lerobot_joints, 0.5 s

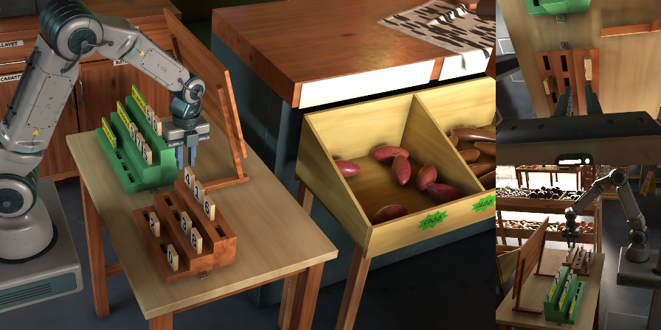R joints 12 20 25 116 -12 47 -72, 487 68 191, 0 0 -100, 100 3 0, 22. Torso joints 581. Base. Camera 45 -1117 1103, 38 72 -58, 90 -42 7
{"j1.pos": 12.3, "j2.pos": 19.9, "j3.pos": 25.5, "j4.pos": 115.7, "j5.pos": -11.8, "j6.pos": 47.1, "j7.pos": -71.9, "grip.pos": 20, "t1.pos": 580.9, "forward.pos": 0.0, "left.pos": 0.0, "turn_left.pos": 0.0}

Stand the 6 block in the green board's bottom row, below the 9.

{"j1.pos": 22.0, "j2.pos": 23.8, "j3.pos": 22.3, "j4.pos": 113.4, "j5.pos": -12.9, "j6.pos": 45.2, "j7.pos": -84.1, "grip.pos": 20, "t1.pos": 580.9, "forward.pos": 0.0, "left.pos": 0.0, "turn_left.pos": 0.0}
